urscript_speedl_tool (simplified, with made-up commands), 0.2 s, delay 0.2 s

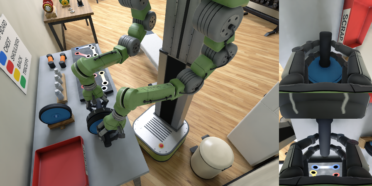R -239 650 470, 3 100 -7, -93 0 -37, 24, tips 18 -22 145, 18 19 145, -18 18 145, -18 -23 145. L -172 650 304, -47 86 -19, -81 -50 -31, 23, tips 18 19 144, 18 -20 146, -18 -21 146, -18 19 145. Base. Camera 731, -2 75 66, 100 3 0

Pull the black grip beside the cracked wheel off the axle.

right: speedl(in_tool([-0.009, -0.002, 0.030, 0.00, 0.00, 0.00]), a=5)
right: rq_move(235)
right: set_thumb([0.000, 0.000, 0.000])
right: set_index([0.000, 0.000, 0.000])
right: set_middle([0.000, 0.000, 0.000])
right: set_ring([0.000, 0.000, 0.000])
left: speedl(in_tool([-0.001, -0.014, 0.020, 0.00, 0.00, 0.00]), a=5)
left: rq_move(238)
left: set_thumb([0.000, 0.000, 0.000])
left: set_index([0.000, 0.000, 0.000])
left: set_middle([0.000, 0.000, 0.000])
left: set_ring([0.000, 0.000, 0.000])
set_base([0.000, 0.000, 0.00])
